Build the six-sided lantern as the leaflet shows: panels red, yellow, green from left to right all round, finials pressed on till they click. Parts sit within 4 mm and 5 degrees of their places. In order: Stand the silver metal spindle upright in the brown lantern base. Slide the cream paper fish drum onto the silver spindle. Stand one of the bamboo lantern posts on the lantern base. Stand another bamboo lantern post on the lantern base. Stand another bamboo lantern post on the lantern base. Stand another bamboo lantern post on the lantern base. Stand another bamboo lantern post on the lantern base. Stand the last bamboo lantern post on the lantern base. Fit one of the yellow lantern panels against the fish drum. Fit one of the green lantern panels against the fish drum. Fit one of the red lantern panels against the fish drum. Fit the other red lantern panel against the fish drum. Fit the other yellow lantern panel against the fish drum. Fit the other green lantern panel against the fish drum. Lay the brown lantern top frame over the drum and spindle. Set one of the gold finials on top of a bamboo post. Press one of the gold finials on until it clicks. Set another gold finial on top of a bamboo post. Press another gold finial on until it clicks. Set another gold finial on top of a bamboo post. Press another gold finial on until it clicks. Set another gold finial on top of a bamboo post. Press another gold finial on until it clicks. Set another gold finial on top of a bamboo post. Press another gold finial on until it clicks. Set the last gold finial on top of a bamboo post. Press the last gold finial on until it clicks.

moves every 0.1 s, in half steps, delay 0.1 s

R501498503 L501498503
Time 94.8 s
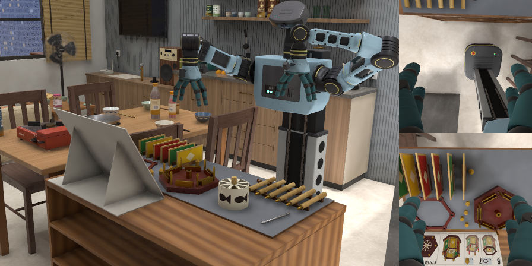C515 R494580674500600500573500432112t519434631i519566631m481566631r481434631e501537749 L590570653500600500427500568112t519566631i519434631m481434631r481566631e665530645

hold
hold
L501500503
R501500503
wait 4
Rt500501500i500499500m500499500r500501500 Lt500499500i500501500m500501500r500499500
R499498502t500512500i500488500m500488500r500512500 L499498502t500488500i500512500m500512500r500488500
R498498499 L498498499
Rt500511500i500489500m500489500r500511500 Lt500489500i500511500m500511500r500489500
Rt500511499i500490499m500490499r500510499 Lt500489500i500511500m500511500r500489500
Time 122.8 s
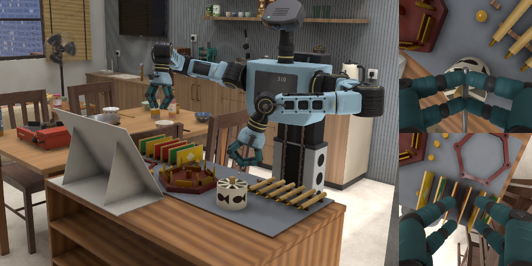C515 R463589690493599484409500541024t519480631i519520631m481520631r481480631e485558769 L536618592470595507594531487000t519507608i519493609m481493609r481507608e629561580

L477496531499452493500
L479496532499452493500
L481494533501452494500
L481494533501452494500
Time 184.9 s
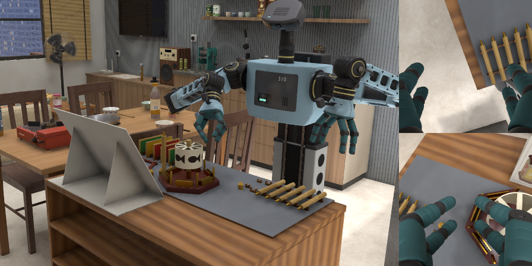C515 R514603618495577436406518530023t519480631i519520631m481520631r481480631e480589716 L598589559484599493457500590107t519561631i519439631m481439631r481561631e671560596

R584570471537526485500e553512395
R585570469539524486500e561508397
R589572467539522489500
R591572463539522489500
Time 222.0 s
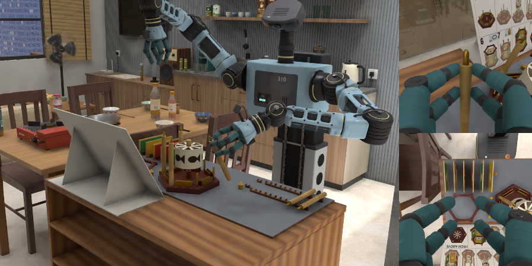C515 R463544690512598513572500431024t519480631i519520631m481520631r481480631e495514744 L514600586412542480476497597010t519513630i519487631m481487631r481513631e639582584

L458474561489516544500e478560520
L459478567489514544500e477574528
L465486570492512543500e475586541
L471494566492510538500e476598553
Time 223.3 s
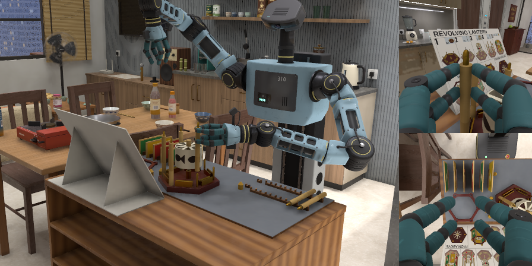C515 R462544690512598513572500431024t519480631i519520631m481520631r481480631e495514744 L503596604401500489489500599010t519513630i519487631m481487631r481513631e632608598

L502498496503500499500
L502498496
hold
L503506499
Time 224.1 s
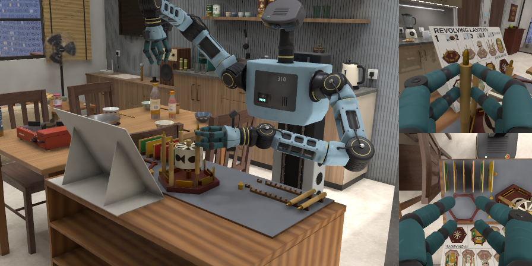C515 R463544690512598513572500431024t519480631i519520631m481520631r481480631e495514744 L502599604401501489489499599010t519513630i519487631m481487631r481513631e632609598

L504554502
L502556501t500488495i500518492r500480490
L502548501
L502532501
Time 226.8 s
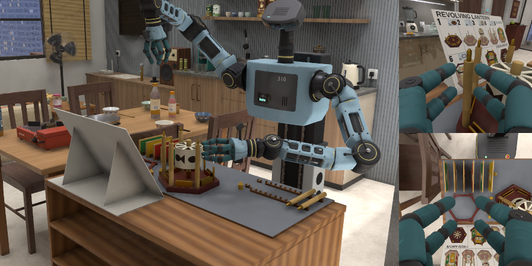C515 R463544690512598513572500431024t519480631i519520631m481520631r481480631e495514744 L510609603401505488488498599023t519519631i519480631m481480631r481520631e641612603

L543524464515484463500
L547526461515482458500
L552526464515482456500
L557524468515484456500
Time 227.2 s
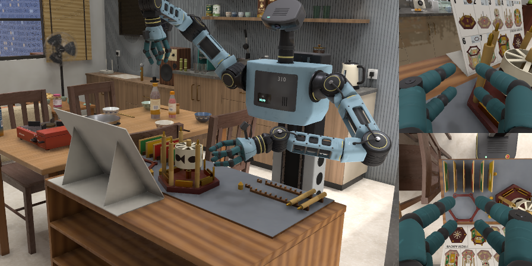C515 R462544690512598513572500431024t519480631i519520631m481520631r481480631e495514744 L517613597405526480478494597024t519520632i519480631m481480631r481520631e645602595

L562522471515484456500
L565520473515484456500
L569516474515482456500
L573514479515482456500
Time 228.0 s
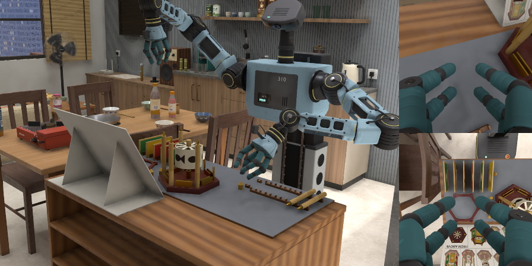C515 R463544690512598513572500431024t519480631i519520631m481520631r481480631e495514744 L541620588435571473455494589024t519520632i519480631m481480631r481520631e651586589

L584514484519482458500
L582520483521482459500
L582526481523482460500
L578532479524482461500
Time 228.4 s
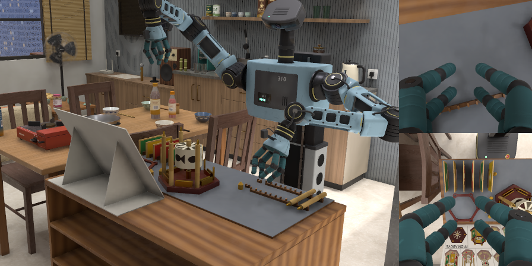C515 R463544690512598513572500431024t519480631i519520631m481520631r481480631e495514744 L555623585457587476445496583024t519520632i519480631m481480631r481520631e655580589

L574536477526482462500
L570540477528482463500
L565542477527482464500
L560540479526482466500
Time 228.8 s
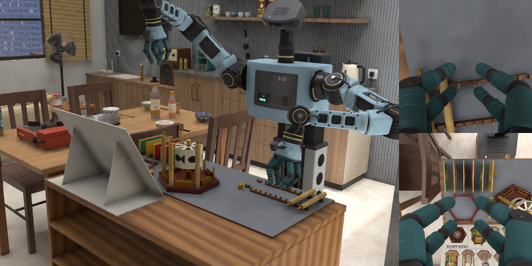C515 R463544690512598513572500431024t519480631i519520631m481520631r481480631e495514744 L569629582480597486436498577024t519520632i519480631m481480631r481520631e656579589

L548532484521484472500
L537522489517488480500
L522510496
L512504499
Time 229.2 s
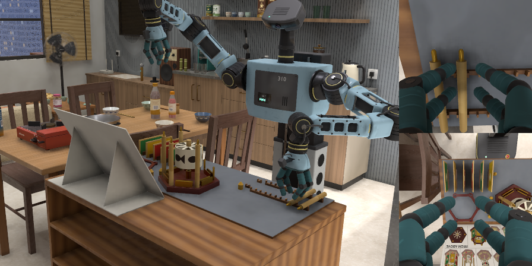C515 R463544690512598513572500431024t519480631i519520631m481520631r481480631e495514745 L578635579497600498429499570024t519520632i519480631m481480631r481520631e655580589

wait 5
L500500500
hold
hold
L501500503
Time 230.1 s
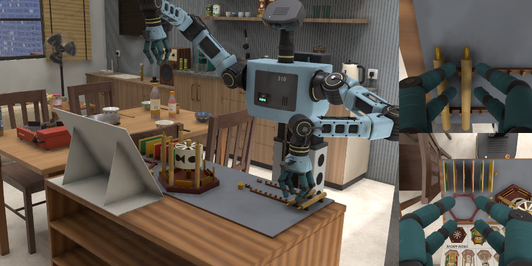C515 R463544690512598513572500431024t519480631i519520631m481520631r481480631e495514745 L579636578499600500428499570024t519520632i519480631m481480631r481520631e655580589

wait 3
L501510503499500497500
L500520504
L498526504
L497526501
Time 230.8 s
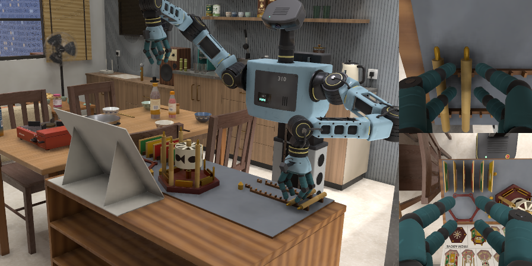C515 R463544690512598513572500431024t519480631i519520631m481520631r481480631e495514745 L579638578500600500428500570024t519520632i519480631m481480631r481520631e655581589

L498518499
hold
hold
hold
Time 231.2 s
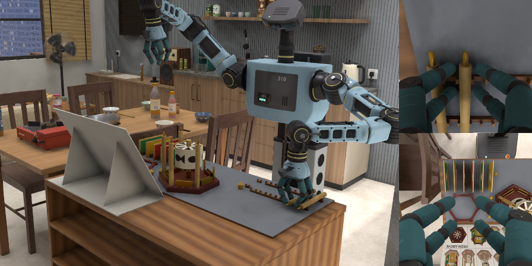C515 R463544690512598513572500431024t519480631i519520631m481520631r481480631e495514745 L578641578501600500428500570024t519520632i519480631m481480631r481520631e654582589

hold
L503498504t500494500i500506500m500505500r500495500
L504498504
Lt500494500m500505500r500495500
Lt500494500i500506500m500505500r500495500
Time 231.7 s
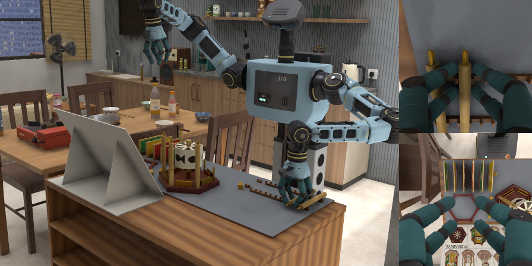C515 R463544690512598513572500431024t519480631i519520631m481520631r481480631e495514745 L579641579501600500428500570015t519515632i519484631m481484631r481516631e654582589

Lt500498500i500501500m500505500r500495500
L502496501t500497499i500503499m500502499r500498499
L502482501t500493496i500511495m500509496r500491496
L500462500499500502500t500488495i500518492m500516493r500485493
L489442495495502506500t500486494i500522490m500520491r500481491
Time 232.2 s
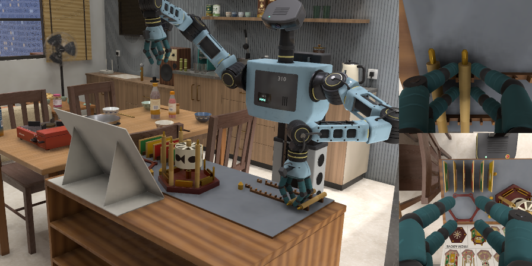C515 R463544690512598513572500431024t519480631i519520631m481520631r481480631e495514745 L579640579501600500428500570012t519513632i519485632m481485631r481514631e654582589

L476432490489504512500i500521490
L459434493483510520500
L444442496478514525500
L433450504477520528500
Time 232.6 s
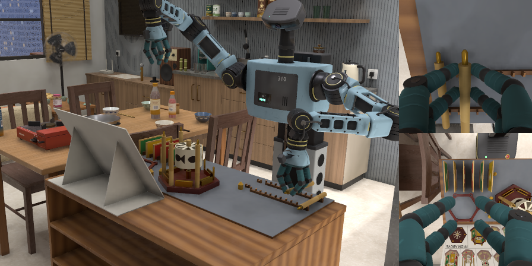C515 R463544690512598513572500431024t519480631i519520631m481520631r481480631e495514744 L575630577494600495430500571010t519512631i519486631m481486631r481513631e654579588

L427456510476522530500
L426458518477524533500e483500494
L424460526478524534500
L423462533480524535500
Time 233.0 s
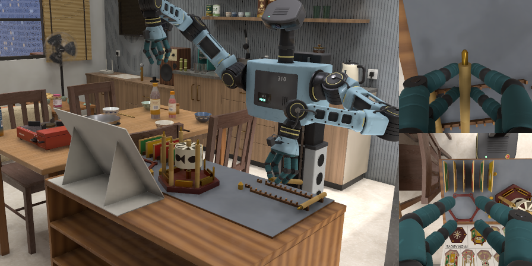C515 R463544690512598513572500431024t519480631i519520631m481520631r481480631e495514744 L563622578476596483439499579010t519512631i519486631m481486631r481513631e652580587

L423464537480524535500
L423466546482526536500
L424466553484526537500
L425466560485526537500
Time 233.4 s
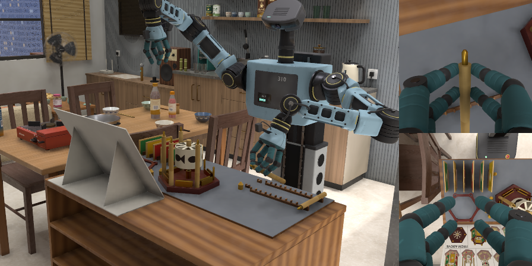C515 R463544690512598513572500431024t519480631i519520631m481520631r481480631e495514744 L549616584455587477451498587010t519512631i519486631m481486631r481513631e648581586

L424466565487526538500
L426466570489526539500
L429466574490526538500e470526501
L433466578492526538500
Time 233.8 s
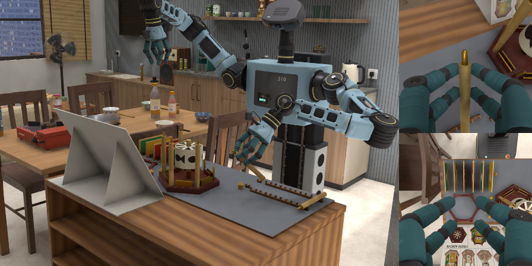C515 R463544690512598513572500431024t519480631i519520631m481520631r481480631e495514744 L535610594435573479466496594010t519512631i519486631m481486631r481513631e643586586

L439464581492526538500
L444464584491528540500
L446462585491526540500
L451464587493526541500
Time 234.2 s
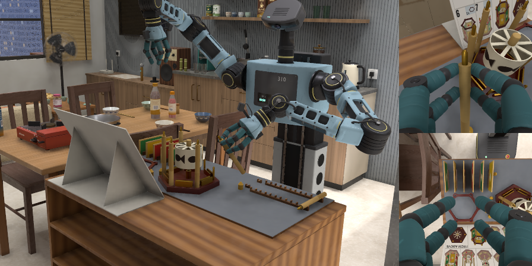C515 R463544690512598513572500431024t519480631i519520631m481520631r481480631e495514744 L524604607418556487481496598010t519512631i519486631m481486631r481513631e638591587

L456468587494524539500e470540519
L460474587495524540500
L465476587497524541500
L473482585497524541500
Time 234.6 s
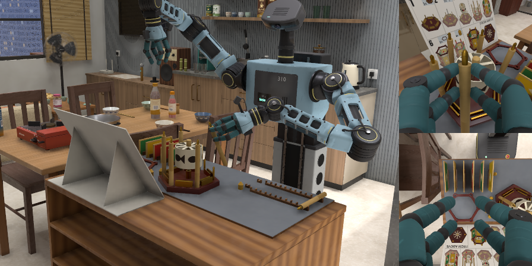C515 R462544690512598513572500431024t519480631i519520631m481520631r481480631e495514744 L515598622407536497496497600010t519512631i519486631m481486631r481513631e633598590

L479486581499522542500
L485490573500520540500
L490496564500516536500
L494508546501512525500
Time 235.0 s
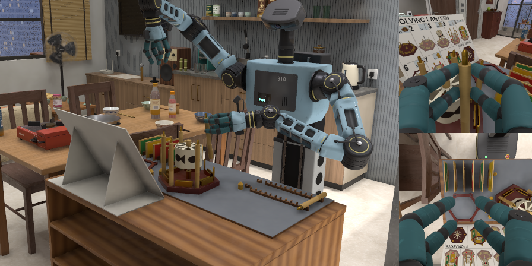C515 R462544690512598513572500431024t519480631i519520631m481520631r481480631e495514744 L510594636401513509509499600010t519512631i519486631m481486631r481513631e630608597

L498518530501508516500
L502516514
Le504506504
hold
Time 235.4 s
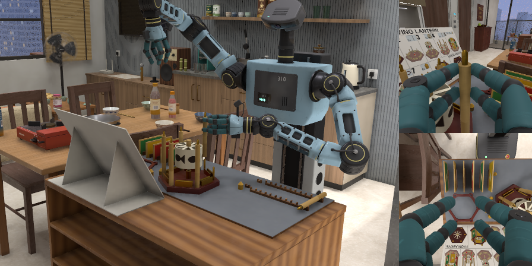C515 R462544690512598513572500431024t519480631i519520631m481520631r481480631e495514744 L509596642401501515515500599010t519512631i519486631m481486631r481513631e631614604

hold
hold
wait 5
L504496500t500488495m500520491
L504494500
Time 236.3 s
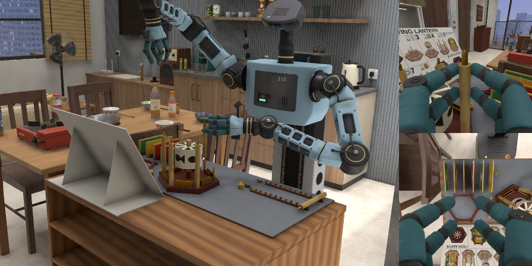C515 R462544690512598513572500431024t519480631i519520631m481520631r481480631e495514744 L509596642401501515515500599010t519512631i519486631m481486631r481513631e632614603

hold
hold
L502506501
L502514501
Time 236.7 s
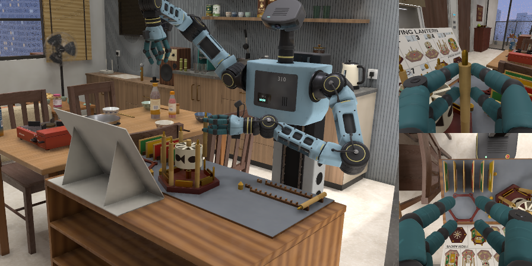C515 R462544690512598513572500431024t519480631i519520631m481520631r481480631e495514744 L510596642401501515515500599010t519512631i519486631m481486631r481513631e632614603

L502524501
L504530502
L503542499
L502554501
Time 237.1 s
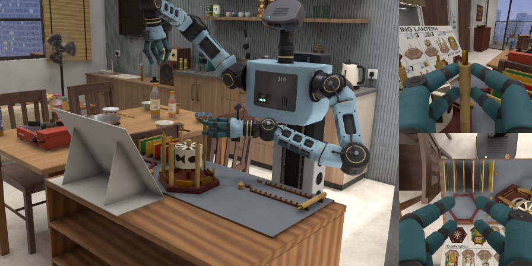C515 R462544690512598513572500431024t519480631i519520631m481520631r481480631e495514744 L509599642401501515515500599010t519512631i519486631m481486631r481513631e633615605

L502556501
L504550502
L504532502
hold
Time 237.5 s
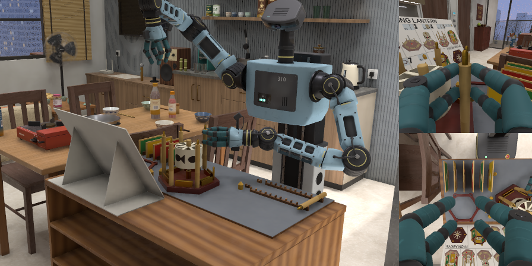C515 R462544690512598513572500431024t519480631i519520631m481520631r481480631e495514744 L510608642401501515515500599010t519512631i519486631m481486631r481513631e636619610

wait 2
L502500501
hold
L502500501t500494498i500510496m500510496r500491497
L502502501t500500499i500501500m500499500r500499500
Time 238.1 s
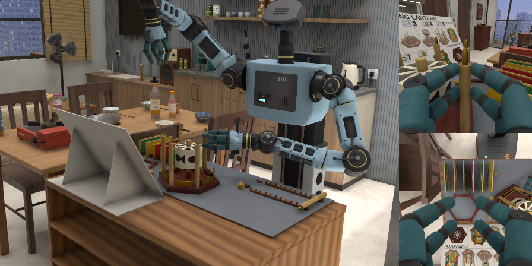C515 R462544690512598513572500431024t519480631i519520631m481520631r481480631e495514744 L510610642401501515515500599010t519512631i519486631m481486631r481513631e636619611

Lt500502500i500498500m500498500r500502500
Lt500504500i500496500m500496500r500504500
Lt500506500i500494500m500495500r500506500
L503500499t500506500m500495500r500506500
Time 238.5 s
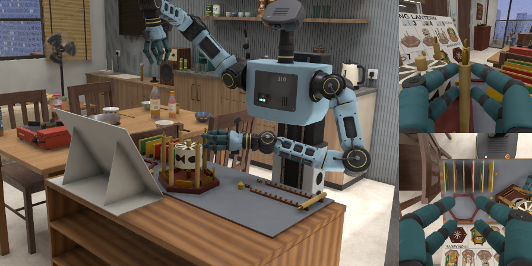C515 R462544690512598513572500431024t519480631i519520631m481520631r481480631e495514744 L509611642401501515515500599015t519515631i519484631m481484631r481515631e636619611

L513496497t500503500i500498500m500498500r500503500
L531490496e525484486
L547486486500498496500e541472476
L554486469504494488500
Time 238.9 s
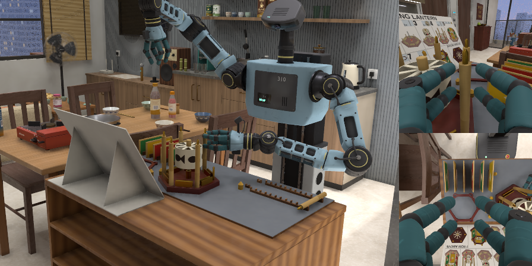C515 R462544690512598513572500431024t519480631i519520631m481520631r481480631e495514744 L511610642401501515515500599024t519520631i519480631m481480631r481520631e638619610

L549494448506490479500
L539502432508484471500
L531510421510482462500
L530514419511480461500
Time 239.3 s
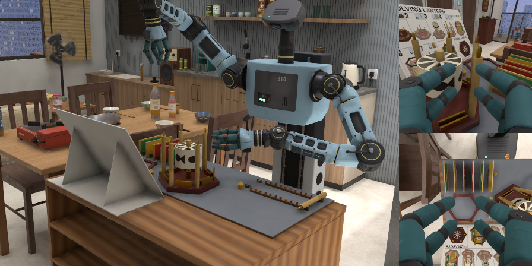C515 R463544690512598513572500431024t519480631i519520631m481520631r481480631e495514744 L519609634401511510510496599024t519520631i519480631m481480631r481520631e645611604

L534516419512478459500
L540516422512478459500e515432456
L544514422513478457500
L550512424513478457500
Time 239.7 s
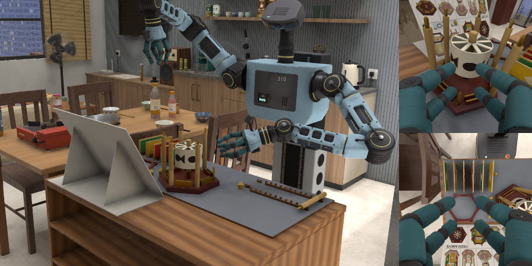C515 R462544690512598513572500431024t519480631i519520631m481520631r481480631e495514744 L524613620406534500496489599024t519520631i519480631m481480631r481520631e648600595

L553510426513478457500
L559508429513478457500
L562506431510478458500
L567502433510478458500
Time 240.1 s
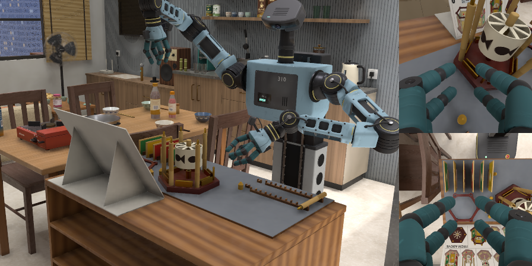C515 R463544690512598513572500431024t519480631i519520631m481520631r481480631e495514744 L533615607417556492480484597024t519520631i519480631m481480631r481520631e652589591

L572500438513478457500
L575496440513478457500
L578494443513478457500
L582490445513478457500
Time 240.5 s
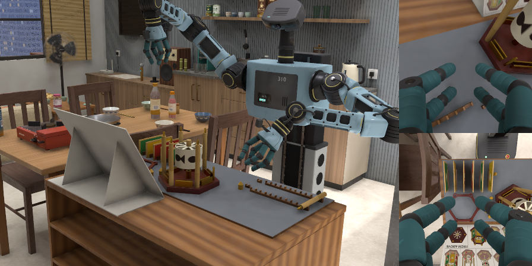C515 R463544690512598513572500431024t519480631i519520631m481520631r481480631e495514744 L545616596435575487464484592024t519520631i519480631m481480631r481520631e656581589

L584488449513478457500
L587486452513480457500
L589492453513480457500
L589504453513478457500
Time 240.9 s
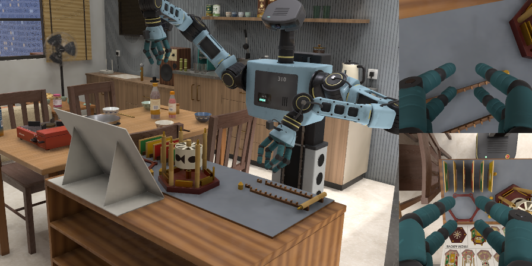C515 R463544690512598513572500431024t519480631i519520631m481520631r481480631e495514744 L560615587457589487449488585024t519520631i519480631m481480631r481520631e659575589

L587524452515478458500
L584548453516478459500
L578572457519478463500
L568594458517480466500e494512499
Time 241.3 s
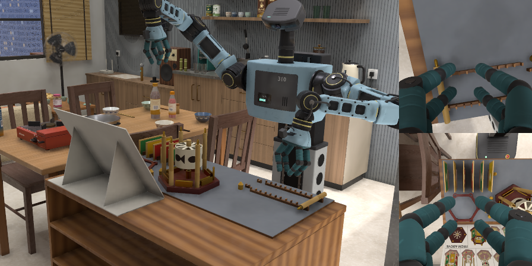C515 R463544690512598513572500431024t519480631i519520631m481520631r481480631e495514744 L575618579480598491437495578024t519520631i519480631m481480631r481520631e661573590

L551596465515484474500
L535582475509488482500
L521558486505492489500
hold
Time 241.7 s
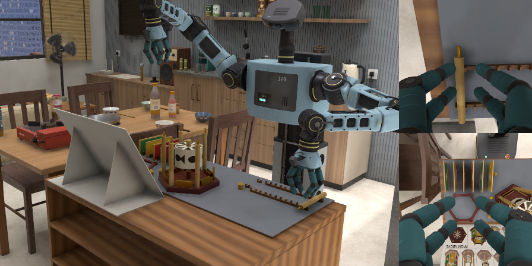C515 R463544690512598513572500431024t519480631i519520631m481520631r481480631e495514744 L585633572497600500429498571024t519520631i519480631m481480631r481520631e661575590

L505512498
hold
hold
hold
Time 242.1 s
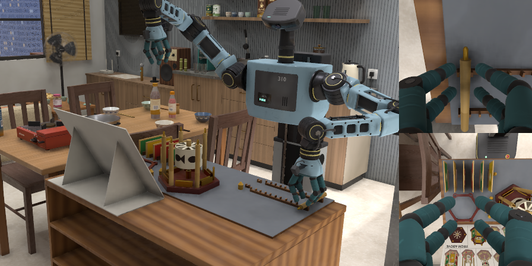C515 R463544690512598513572500431024t519480631i519520631m481520631r481480631e495514744 L586637572500600500428499569024t519520631i519480631m481480631r481520631e660576590

hold
hold
L499498502
hold
L499498502
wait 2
L501508503500502500500
L501518503
L499524502
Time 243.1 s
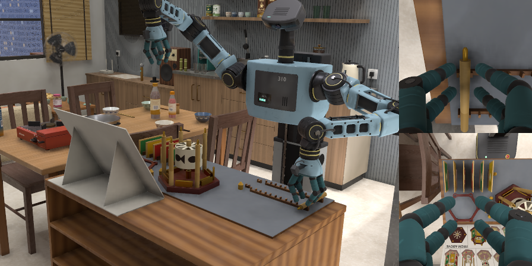C515 R463544690512598513572500431024t519480631i519520631m481520631r481480631e495514744 L586637572500600500428499569024t519520631i519480631m481480631r481520631e660576590

L500524500
hold
hold
hold
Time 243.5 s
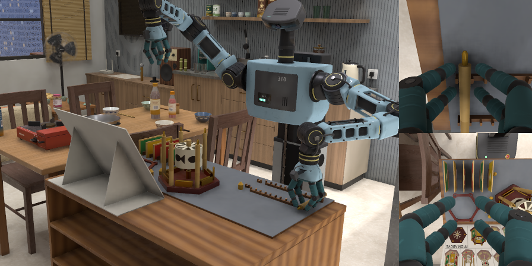C515 R463544690512598513572500431024t519480631i519520631m481520631r481480631e495514744 L585641571500600500428499570024t519520631i519480631m481480631r481520631e659577590

hold
L501500503t500495500i500506500m500505500r500495500
L503500504
Lt500495500i500506500m500505500r500495500
Lt500495500i500506500m500505500r500495500
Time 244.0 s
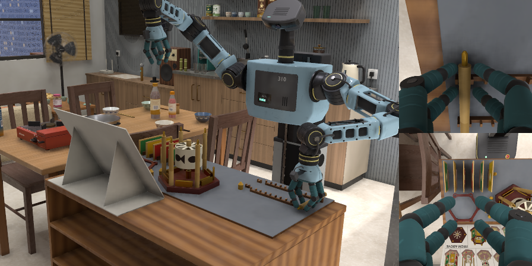C515 R463544690512598513572500431024t519480631i519520631m481520631r481480631e495514744 L585641572500600500429499570017t519517631i519483631m481483631r481517631e660577590

Lt500495500i500501500m500506500r500495500
L501496503t500499500i500503499m500502500r500499500
L501480503t500495497i500511495m500509496r500492496
L498460499497500501500t500491495i500519492m500517492r500485493
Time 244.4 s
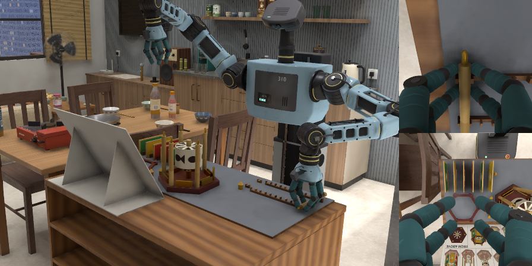C515 R463544690512598513572500431024t519480631i519520631m481520631r481480631e495514744 L586641572500600500429499570013t519514632i519484632m481485632r481514632e660577590

L488438494493502505500t500487494i500522490m500521490r500480491
L474428489487504512500i500520491m500519491r500481491
L456432489483508520500
L441440493477514527500
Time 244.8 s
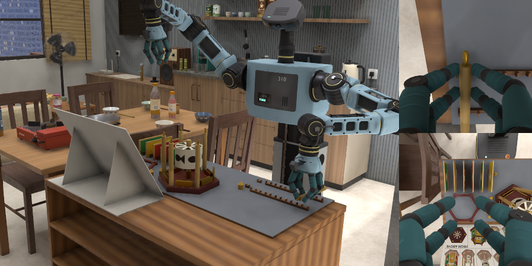C515 R463544690512598513572500431024t519480631i519520631m481520631r481480631e495514744 L584633571497600497429500571010t519513630i519487631m481487631r481513631e660575590

L432448501475518532500
L427452508474520534500
L423456515474520534500
L422458521476522535500
